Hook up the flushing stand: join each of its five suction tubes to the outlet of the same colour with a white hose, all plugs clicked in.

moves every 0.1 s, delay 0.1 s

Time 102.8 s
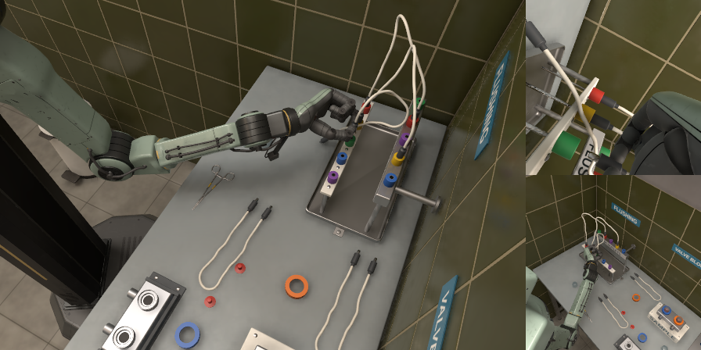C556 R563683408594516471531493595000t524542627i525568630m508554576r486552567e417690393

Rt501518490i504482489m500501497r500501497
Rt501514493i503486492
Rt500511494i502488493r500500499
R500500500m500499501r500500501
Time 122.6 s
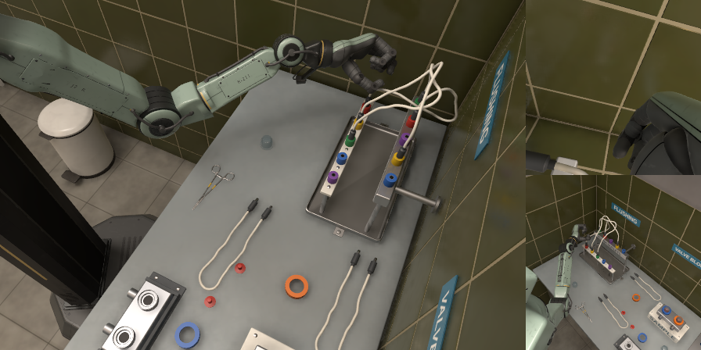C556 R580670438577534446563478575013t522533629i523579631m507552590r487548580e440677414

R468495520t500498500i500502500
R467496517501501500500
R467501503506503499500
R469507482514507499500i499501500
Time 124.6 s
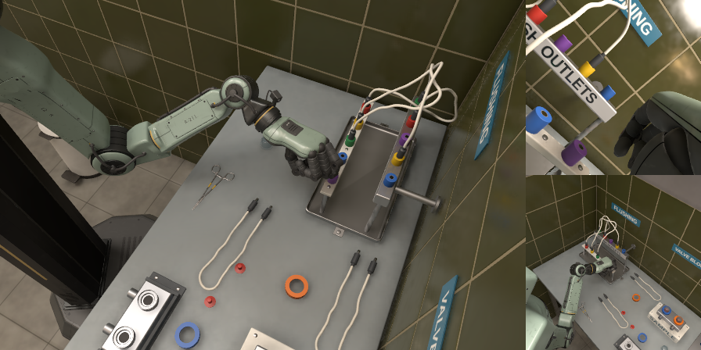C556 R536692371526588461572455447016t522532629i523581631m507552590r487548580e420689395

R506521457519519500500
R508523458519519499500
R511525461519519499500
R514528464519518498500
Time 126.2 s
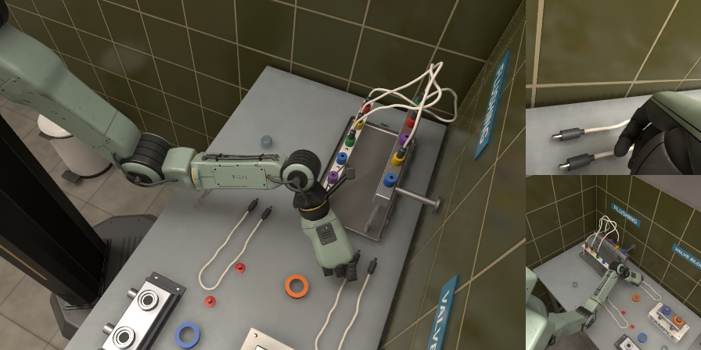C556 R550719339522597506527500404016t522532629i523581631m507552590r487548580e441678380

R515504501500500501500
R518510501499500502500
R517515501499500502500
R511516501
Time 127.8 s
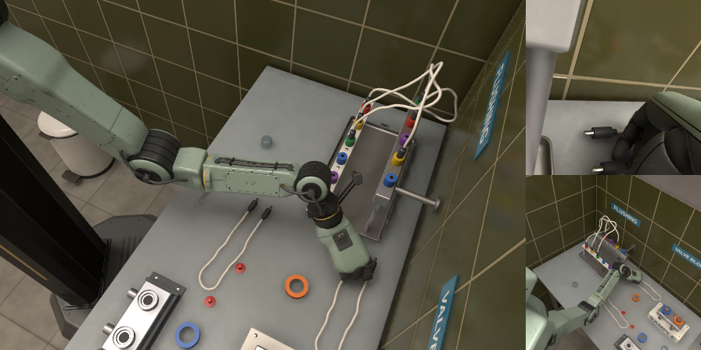C556 R559727340519598508542500409006t523537628i524573631m507552590r487548580e447674379

R500501499500499500500t501515493i503485492m500500497r500500497
R500499499500497500500t503524486i505476484m501500496r500500496
R500496500500492500500t504525485i505477485m501500496
R500495500500484500500t503523488i504479488m500500496r500500496
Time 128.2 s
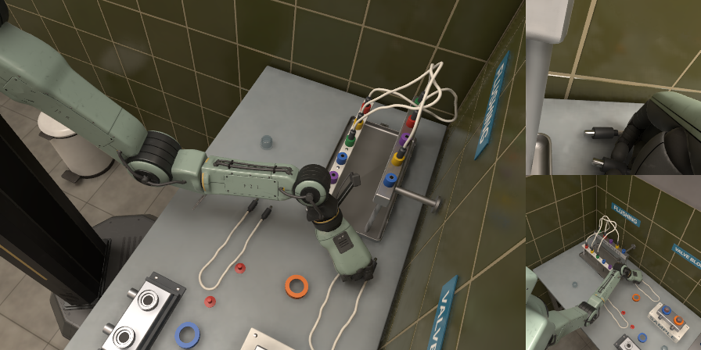C556 R559727340518598509547500412000t523542626i525569628m508552586r487548576e446674378

R500495499500476500500t502519491i503482491m500500496
R501496499501472499500t501514494i503485493m500500496r500500497
R501498499501473499500t501514493m500500496r500501497
R501499499500477500500t502518490i504482489m500500496r500501497
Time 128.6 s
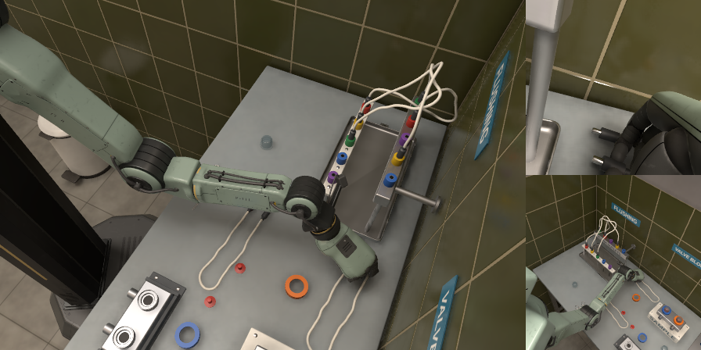C556 R559726340514598515575500434000t523542627i524569630m508552581r487548573e443675373

R501498499500483500500t502521488i504480487m500500496r500501497
R501499500501491499500t502523486i505477485m500501497r500501497
R500500500501497499500i505478485m500501498
R499500500t502519489i504481488m500501498r500501497
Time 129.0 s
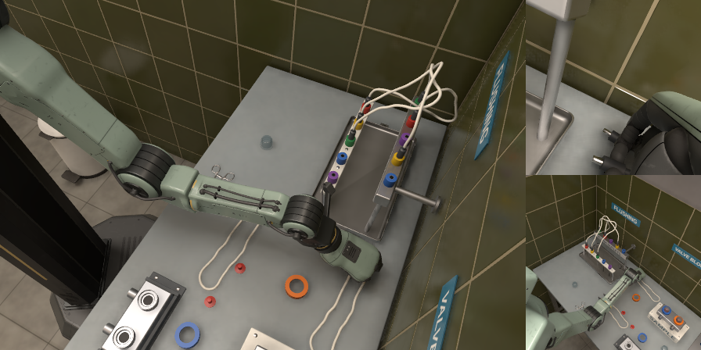C556 R559725340511598518587500451000t523542627i525568629m508553577r487550569e444674370

Rt501515492i503485491m500501497
Rt501511495i502488494r500501498
Rt501510495i502489494m500501499r500502499
Rm500501501r500501500
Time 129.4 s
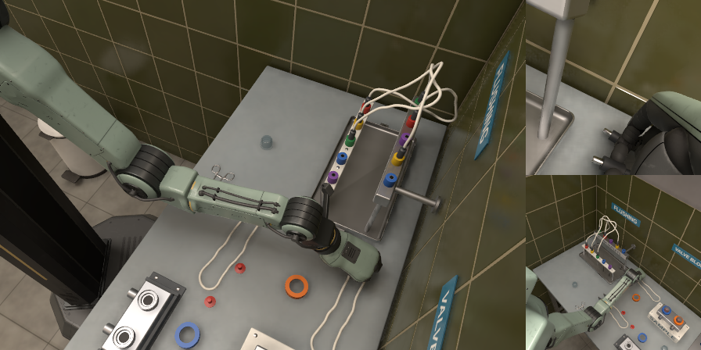C556 R559725340511598518587499451001t523541628i524569630m508554574r487551566e443674370

hold
hold
R500500501
hold
hold
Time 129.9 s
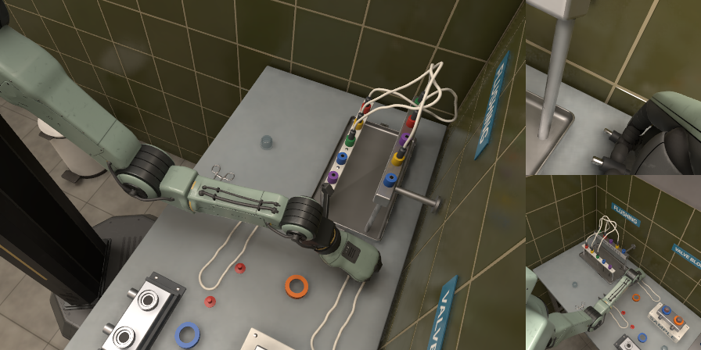C556 R559725340511598518587499451001t523541627i525568630m508555575r487552566e443674370

hold
R499495499
R499489497
R498484496
R498479494
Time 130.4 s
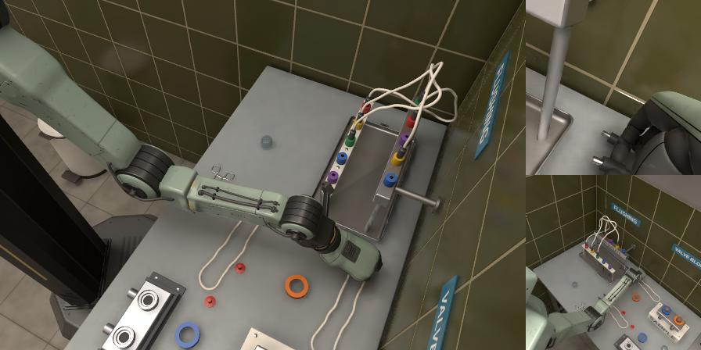C556 R558722339511598518587499451001t523541627i525568630m508555575r487552566e443674370

R497470491500500501500
R496460489
R495452487t501513494i503488493m500499501r500500501
R494447485t501516492i503485491
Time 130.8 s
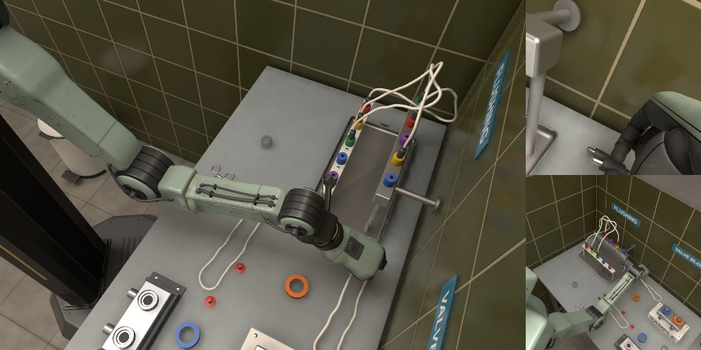C556 R557708335510598518587500451001t523541627i525568630m508555575r487552566e445672367

R494444484t501519490i503482489
R494444484t502521488i502480487
R495443484t503524486i502478485
R494443484t504526484i504476482
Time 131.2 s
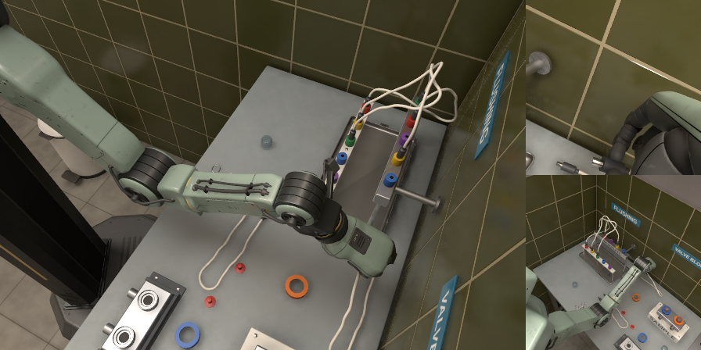C556 R554684328511598518587499451000t522542627i525568630m508554576r487552567e450666361

R494443484
R494443484
R494444483
R494444484
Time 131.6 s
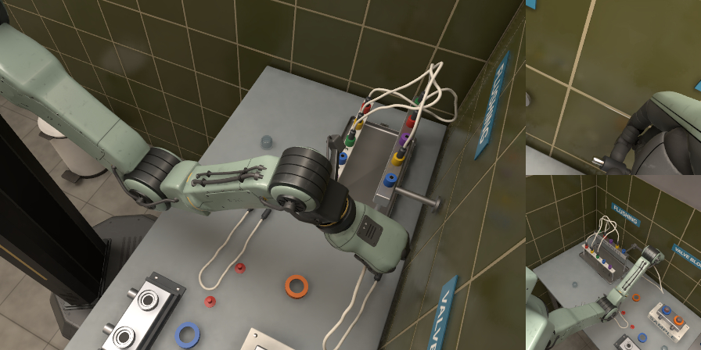C556 R551659321510598518587500451000t522543627i525569630m508554576r487552567e457654353

R494444485t504522487i505478485m500500499
R494444485499500499500t503518490i503481488m500501498r499501498
R492444487498500496500t503514493i503485491m500501497
R490447493497500492500t502510495i502489494
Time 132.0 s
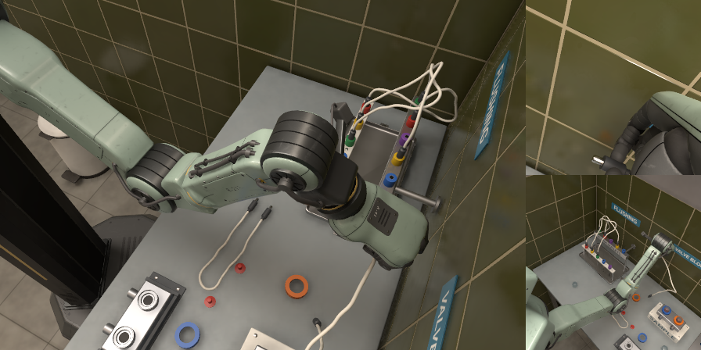C556 R549634314512598517587498451000t523542627i525569630m508555574r486553566e463641345

R487458507495500487500m500500501r501500500
R484471521494500485500t501514493i502486492r500500501
R483482533494499485500t502517491i503484490
R482491542496499485500t502520490i504481488m500499501
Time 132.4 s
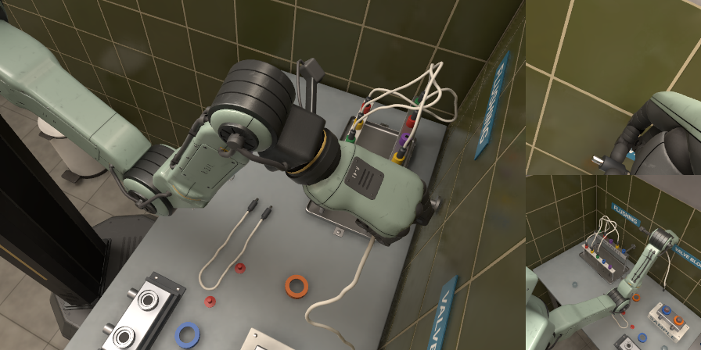C556 R543617319531595509585477452001t523542627i525568630m508555574r486552566e460647347

R481498548498500487500t503523487i505478485r500499501
R480501552500500490500t503526484i505476482
R480503555501501492500
R481504556499505492500t504528484i506473482
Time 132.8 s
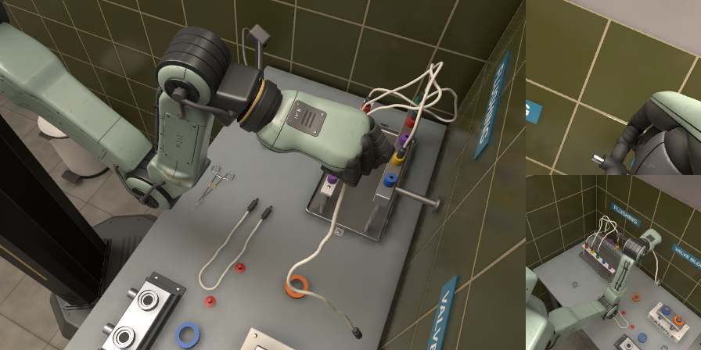C556 R535615339548587506578460453000t524542627i525568630m508554575r486552567e455661361

R481504555497507493500
R482503554496507496500
R483503551494506499500
R485503548492505502500
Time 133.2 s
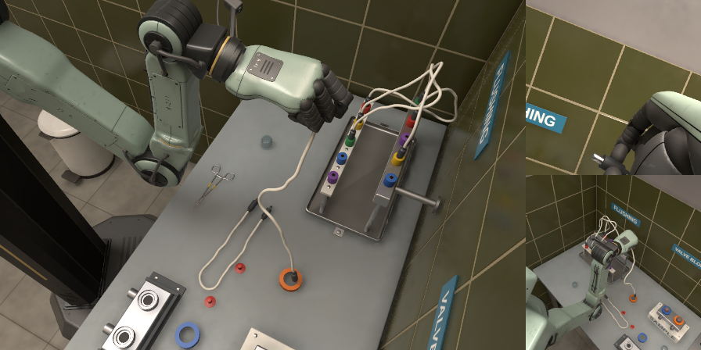C556 R528616362557582497569450447000t524543627i524569630m508554575r486551567e453669382

R485503547492504504500t503527483i506473480
R485502547492504505500
R486502547491505506500
R485502549489503507500
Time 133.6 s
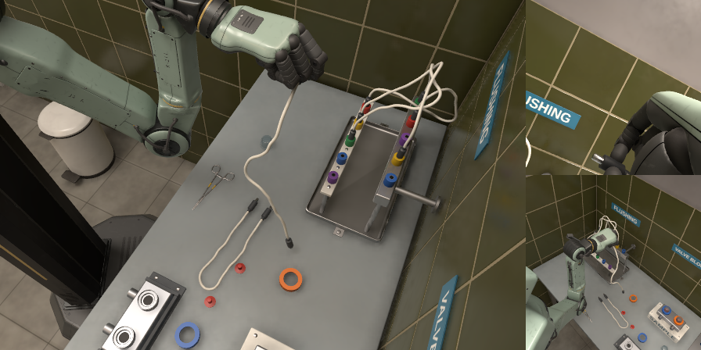C556 R521617382552584483568447449000t524543627i525569630m508554575r486551567e452670404

R484503553486498507500
R484503553483493508500
R484503550481488509500
R485506546480484509500
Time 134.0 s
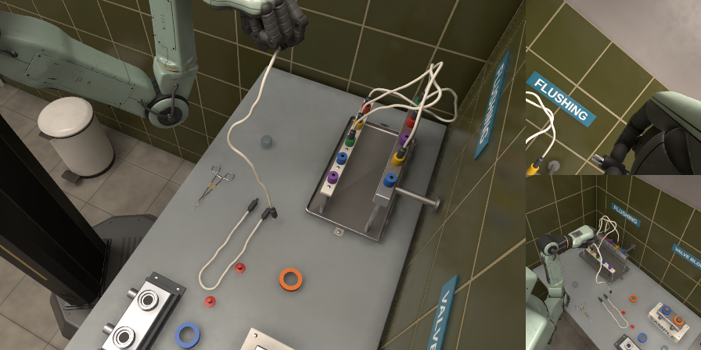C556 R514618404545583467576445465000t524543627i525569630m508554575r486551567e445670423

R486511543481483509500
R487518539482483510500
R488528535482484512500
R492535526482483512500
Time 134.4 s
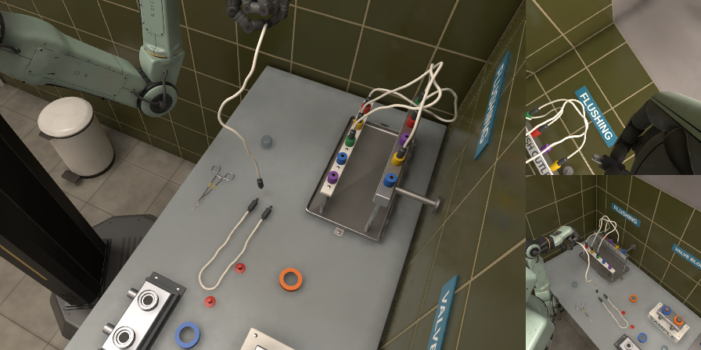C556 R508624422543578454588452501000t524543627i525569630m508554575r486551567e434675429

R496539515483481513500
R498538505486481514500
R499535500489482513500
R500531499492484512500
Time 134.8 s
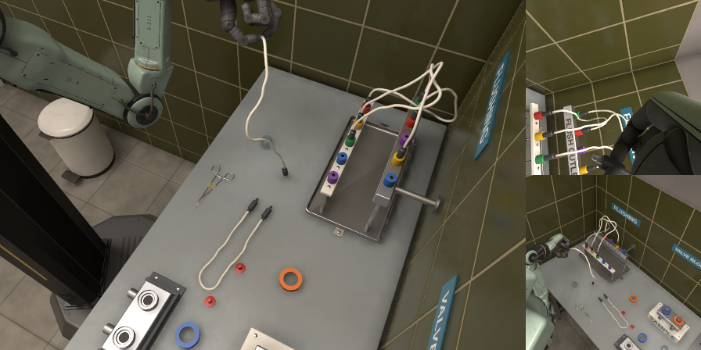C556 R506640427542573446590475535000t524543627i525569630m508554575r486551567e426682422

R500525499495487510500
R500519500497491507500
R500515500499495504500
R500509499500498502500t503525485
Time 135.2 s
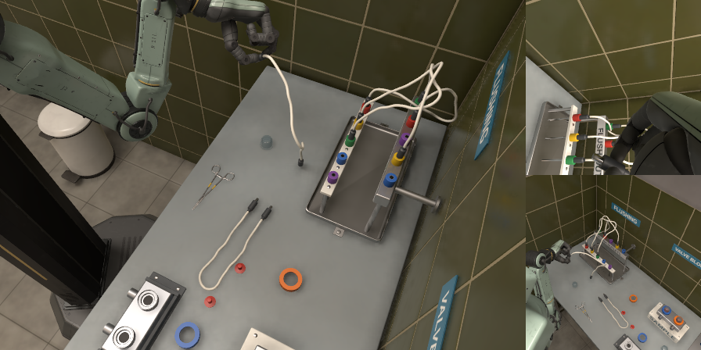C556 R506651427541574448585490552000t524543627i525569630m508554575r486551567e424684417

R500504499t502522488i505477484m500501499r500501499
Rt502518491i504480487m500501498r500501498
Rt501514494i503483490m500501498r500501498
Rt501512495i503486492m500500499
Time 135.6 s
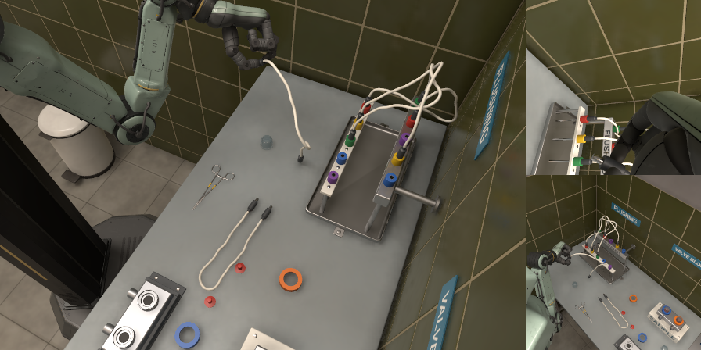C556 R506652427541575448584490553000t523542628i525568631m508555574r486552566e424685416

Rm500500501r500500501
hold
hold
hold
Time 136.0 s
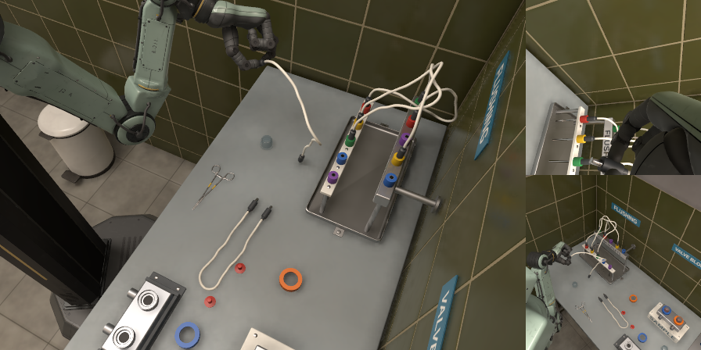C556 R506652427541575448584490553001t523542628i528568631m508555574r486552566e424685416

hold
Rt502513494i500486491m500499501r500499501
hold
hold
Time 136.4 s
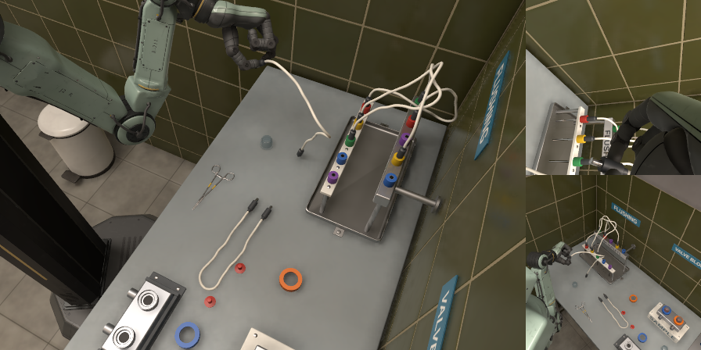C556 R506652427541575448584490553000t522542628i530568631m508554575r486552567e424685416

hold
hold
Rt504513494
hold
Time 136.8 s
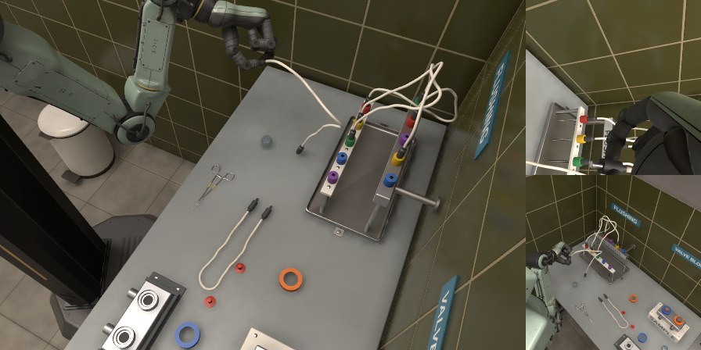C556 R506652427541575448584490553000t522542628i531567630m508554575r486551567e424685416

hold
hold
hold
Rt505513494i497486491
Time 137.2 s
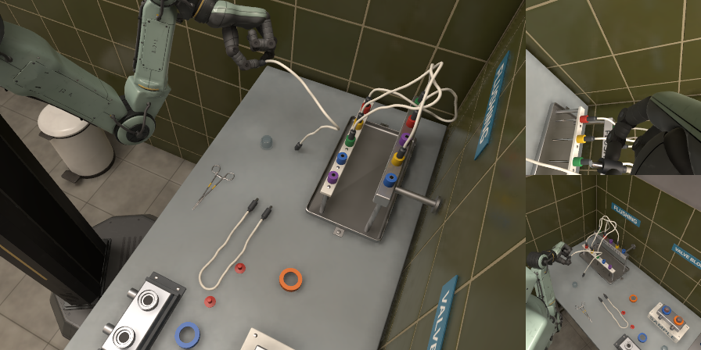C556 R506652427541575448584490553000t522542628i531567630m508554575r486551567e424685416

hold
hold
Ri502487493
hold
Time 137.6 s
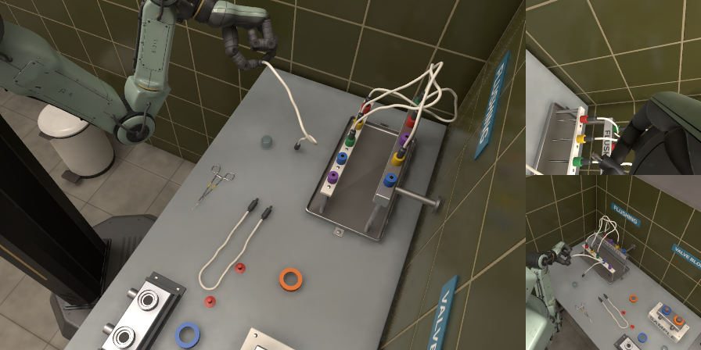C556 R506652427541575448584490553001t526541629i524568630m508554575r486551567e424685416

hold
hold
hold
hold
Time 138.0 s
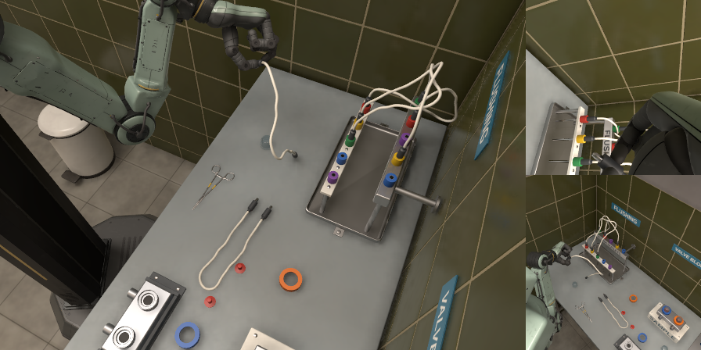C556 R506652427541575448584490553001t526541629i524568630m508554575r486551567e424685416

hold
hold
hold
hold
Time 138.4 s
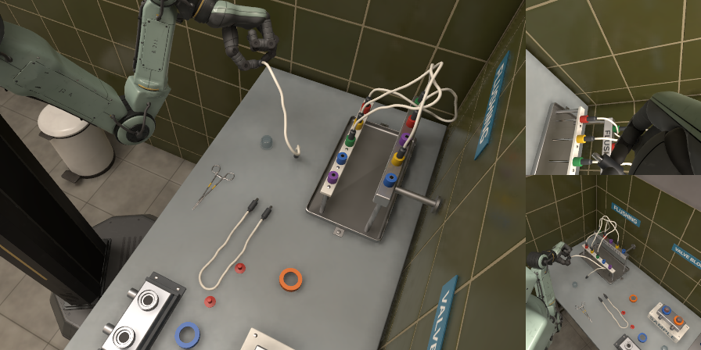C556 R506652427541575448584490553001t526541629i524568630m508554575r486551567e424685416

hold
hold
Rt500514494
hold
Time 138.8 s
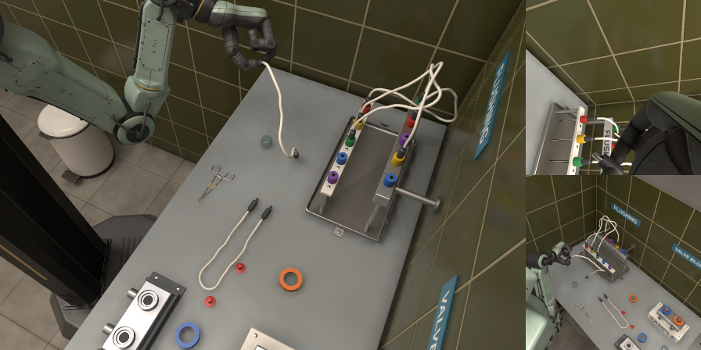C556 R506652427541575448584490553001t526541629i524568630m508554575r486551567e424685416

hold
hold
R507499504
R515500508
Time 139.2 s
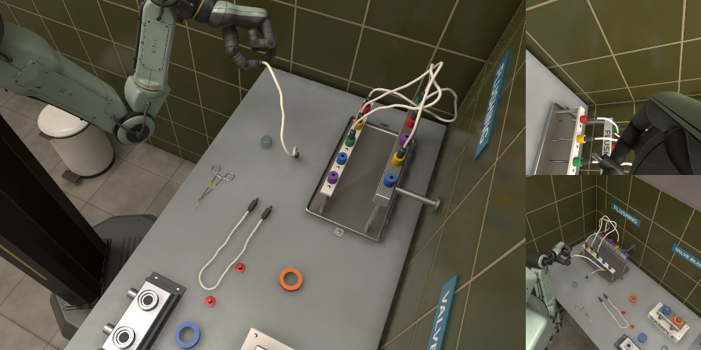C556 R506652427541575448584490553001t526541629i524568631m508554575r486551567e425684416

R524501506497497499500
R530502500495493496500
R531505488491488492500t500517491i503484490
R529508476487484489500t500520489i504481488
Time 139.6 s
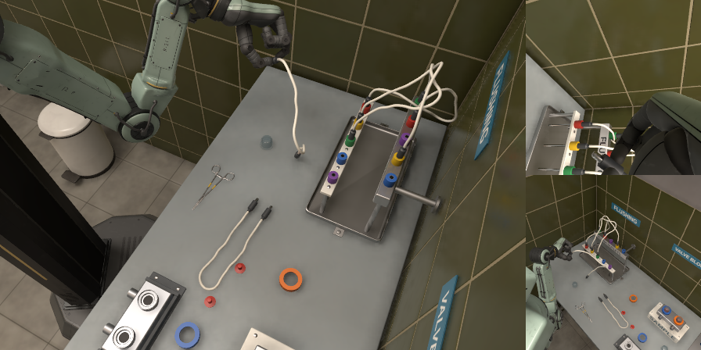C556 R518653429547571447580491559000t526541629i524568631m508554575r486551567e426684414

R525510466486482488500t501522487i505479485
R523512461485483488500t503525485i504476482
R521514458485484487500t504527483i506474480
R520517456486486487500t504528483i507473480
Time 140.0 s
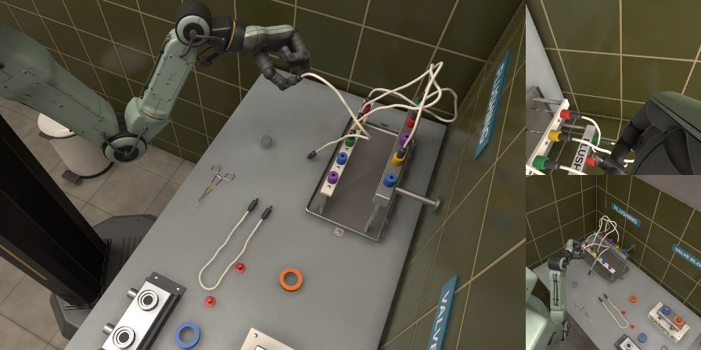C556 R530656414570549449562494579000t524542628i524568630m508554575r486551567e416690400

R519519456487488488500
R518519458488489488500t503527483
R517520462489491488500
R516522466491493488500
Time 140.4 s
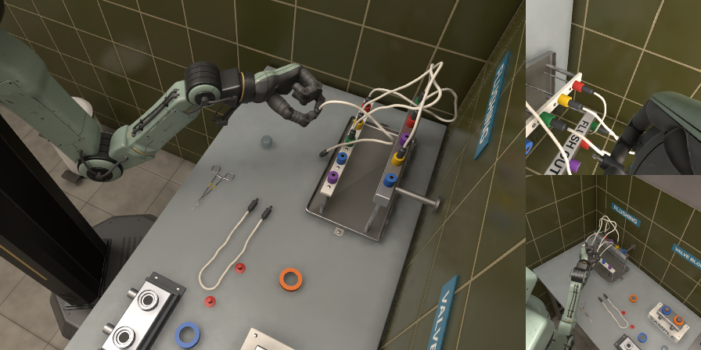C556 R539664396586526456546501589000t524543628i524568630m508554575r486551567e406693392

R515523471492494489500t503525486i506475482
R513523475493495490500t503527483i507473479
R511525480495497492500t502526485i506474481
R510526486497498494500t502522488i505477484m500501499r500501499
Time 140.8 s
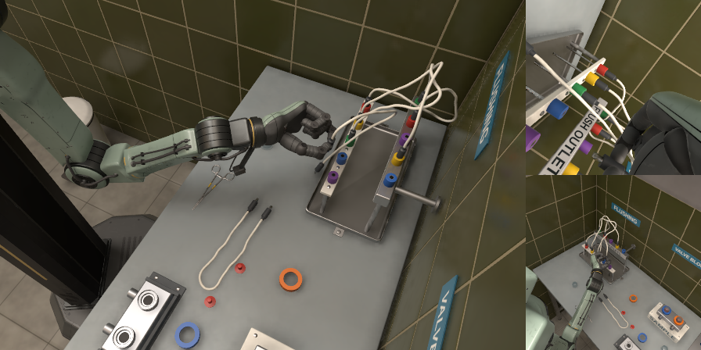C556 R546673384592508461538504592000t524543628i524568630m508554575r486551567e402694389

R508525492498499496500t501518491i504480487m500501497r500501497
R504521497t501514493i503484490
R501515500t501512495i503486492m500500499r500500499
R500507501i502486491m500500502r500500501
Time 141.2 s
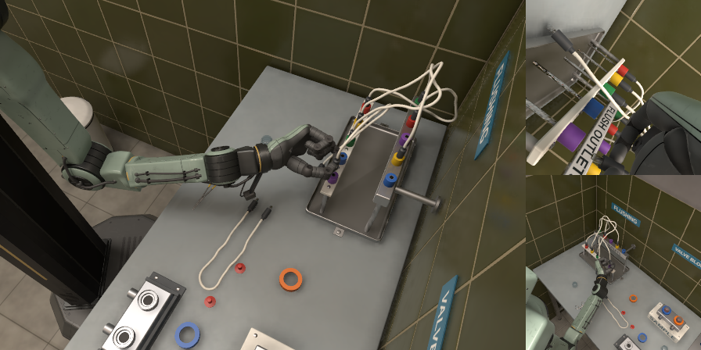C556 R548683380593502462538505593000t524542628i527568631m508555572r486552565e402694389

R500501500
hold
Rt504513493i493487491m500499501r500500501
hold
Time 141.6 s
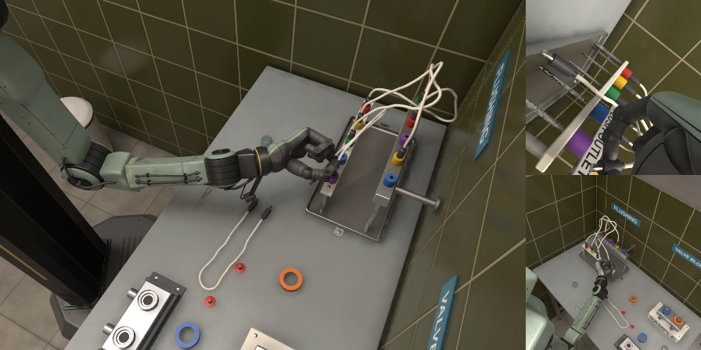C556 R548684380593502462538505593000t521542629i534566630m508555575r486552566e402694389

Rt506513493
hold
hold
hold
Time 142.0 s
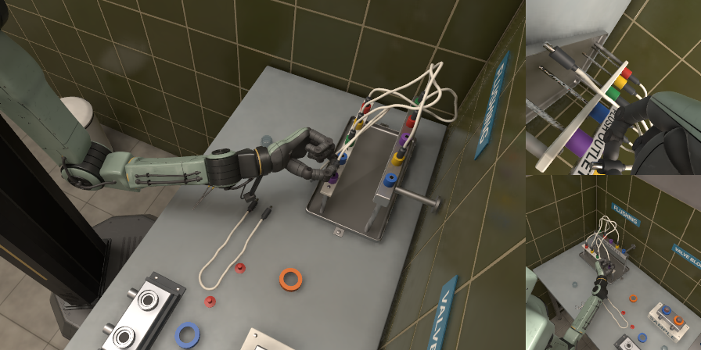C556 R548684380593502462538505593000t522542628i533567630m508554575r486552567e402694389

Rt506513493i495485490
hold
hold
Ri501487493
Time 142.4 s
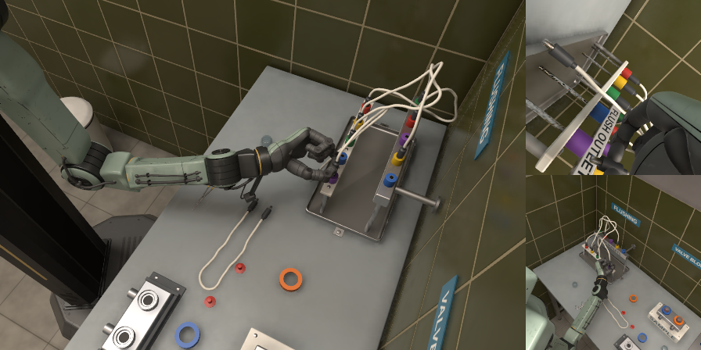C556 R548684381593502462538505593001t526541628i525568630m508554575r486552567e402694389

hold
hold
hold
R501501501498500501500
